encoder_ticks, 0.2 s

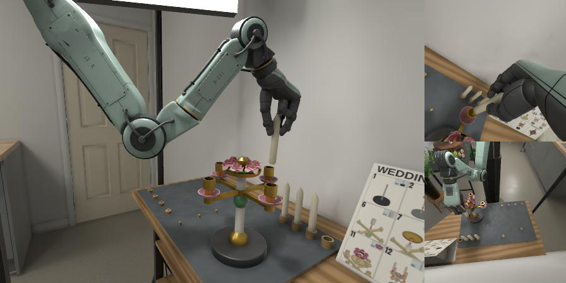R joints 30 26 116 15 -106 -16, 600 -219 1206, 1 -1 -100, 100 -9 1, 11, tips 20 40 149, 31 68 150, 8 71 150, -14 51 67. Torso joints 823. Base. Camera 100 -643 1277, 55 82 -18, 83 -55 3
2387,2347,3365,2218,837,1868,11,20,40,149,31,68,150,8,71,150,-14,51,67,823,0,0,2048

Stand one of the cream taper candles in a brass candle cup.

2380,2339,3384,2214,823,1878,0,20,51,146,30,65,148,8,65,148,-14,51,67,823,0,0,2048
